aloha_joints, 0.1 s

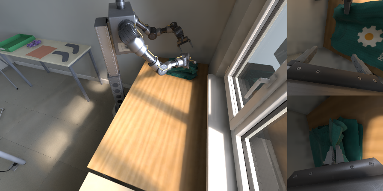R joints 33 2 -21 66 -36 -58 -92, 667 -69 117, 46 29 -84, -38 -79 -48, 7. L joints 45 7 -21 73 -66 -60 -31, 690 94 235, 50 -29 -81, -71 40 -58, 110. Torso joints 874. Base. Camera 36 -1121 963, 9 66 -75, 99 -17 -3
[0.778, 0.123, -0.371, 1.282, -1.150, -1.049, -0.536, 1.00, 0.574, 0.029, -0.367, 1.155, -0.634, -1.006, -1.603, 0.06, 0.874, 0.000, 0.000, 0.000]

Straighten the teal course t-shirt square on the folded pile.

[0.778, 0.122, -0.371, 1.282, -1.150, -1.050, -0.536, 1.00, 0.561, 0.037, -0.346, 1.161, -0.653, -0.970, -1.607, 0.00, 0.874, 0.000, 0.000, 0.000]
